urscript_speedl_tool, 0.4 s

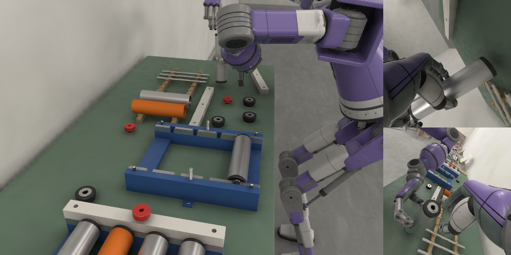R 94 308 1322, -1 98 -21, -25 -20 -95, 30, tips 15 24 124, 24 69 125, 6 69 125, -10 40 66. L 130 426 1275, -74 16 66, -68 -10 -73, 42, tips 15 -17 125, 22 -73 125, 4 -73 125, -12 -73 121. Base. Camera 1345, 0 51 86, 100 -1 0

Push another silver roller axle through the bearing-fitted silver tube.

speedl(in_tool([-0.211, -0.087, -0.030, -0.29, -0.33, 0.13]), a=5) # right
rq_move(189) # right
set_thumb([0.000, 0.019, -0.001]) # right
set_index([-0.002, -0.013, -0.001]) # right
set_middle([0.002, -0.016, 0.001]) # right
set_ring([0.000, 0.000, 0.002]) # right
speedl(in_tool([-0.017, 0.088, 0.044, -0.14, 0.71, -0.27]), a=5) # left
rq_move(184) # left
set_thumb([0.000, 0.000, 0.000]) # left
set_index([0.000, 0.000, 0.000]) # left
set_middle([0.000, 0.000, 0.000]) # left
set_ring([0.000, 0.000, 0.000]) # left
set_base([0.000, 0.000, 0.000])
